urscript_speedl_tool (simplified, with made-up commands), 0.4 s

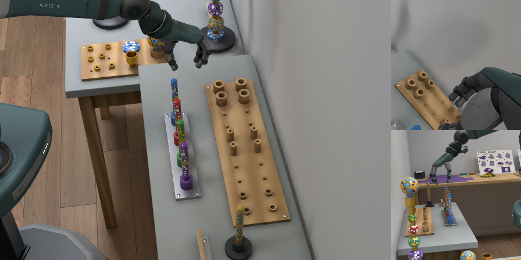R -46 999 1153, 0 100 0, 96 0 26, 40, tips 15 19 125, 24 74 125, 6 74 125. Base. Camera 1210, -2 73 68, 100 2 0

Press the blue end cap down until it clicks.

halt
